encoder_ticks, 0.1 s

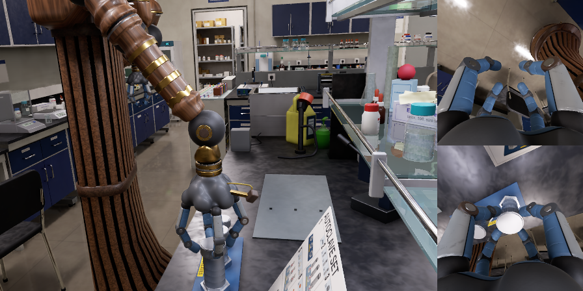R joints 94 108 -143 101 106 -37 160, 316 -765 143, 0 0 -100, -99 -17 0, 61, tips 0 -40 178, 39 1 178, -1 41 178, -40 -1 178. L joints -8 -57 96 132 68 -115 108, -56 635 284, 0 0 -100, 90 -43 0, 60, tips 0 40 179, 39 0 178, 0 -39 178, -39 0 178. Torso joints 514. Base. Camera 307 -1538 606, 4 96 -27, 100 -6 -4
3123,3279,426,3196,3249,1628,3866,61,0,-40,178,39,1,178,-1,41,178,-40,-1,178,1957,1394,3138,3554,2819,736,3275,60,0,40,179,39,0,178,0,-39,178,-39,0,178,514,0,0,2048

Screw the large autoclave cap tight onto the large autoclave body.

3153,3257,468,3197,3208,1590,3642,71,0,-47,178,47,1,178,-1,47,178,-47,0,178,1956,1394,3139,3553,2819,736,3275,59,0,40,178,40,0,179,0,-40,179,-40,0,179,513,0,0,2048
